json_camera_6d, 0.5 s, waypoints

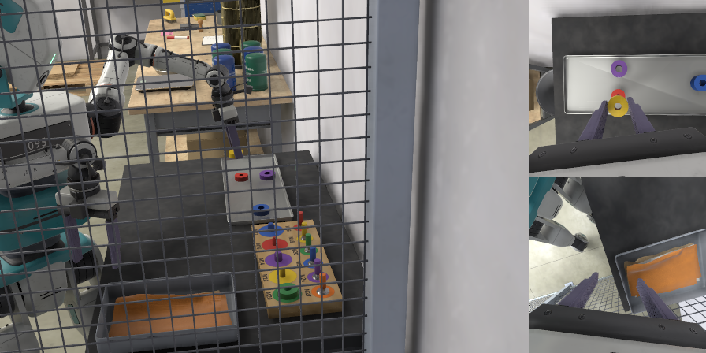R -378 185 1549, 5 92 40, 94 9 -32, 90. L -90 -80 2218, 21 88 43, 24 38 -89, 46. Base. Camera 1756, -5 -92 -40
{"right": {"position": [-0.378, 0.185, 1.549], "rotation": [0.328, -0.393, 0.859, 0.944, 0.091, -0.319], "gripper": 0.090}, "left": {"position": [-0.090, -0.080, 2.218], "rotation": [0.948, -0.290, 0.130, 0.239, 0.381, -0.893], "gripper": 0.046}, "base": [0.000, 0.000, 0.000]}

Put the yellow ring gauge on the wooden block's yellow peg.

{"right": {"position": [-0.378, 0.185, 1.549], "rotation": [0.328, -0.393, 0.859, 0.944, 0.091, -0.319], "gripper": 0.090}, "left": {"position": [-0.053, -0.009, 2.048], "rotation": [0.976, -0.189, -0.107, -0.023, 0.402, -0.915], "gripper": 0.036}, "base": [0.000, 0.000, 0.000]}
